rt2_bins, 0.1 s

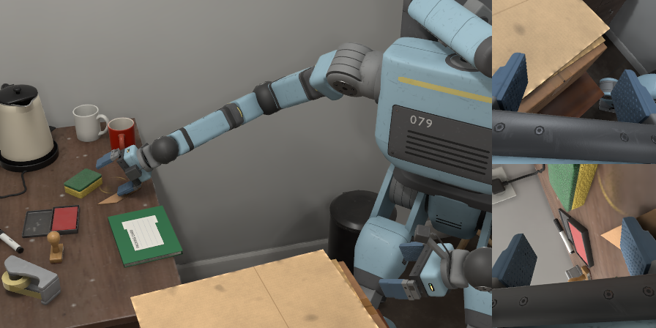R 379 -845 64, 49 -74 -47, -26 39 -88, 94. L 592 52 277, -5 -90 -43, -99 0 11, 94. Camera 1671 349 1226, -72 -42 -55, -50 86 -1

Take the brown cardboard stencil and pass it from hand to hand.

0 126 129 127 128 128 128 0 128 128 128 128 128 128 0
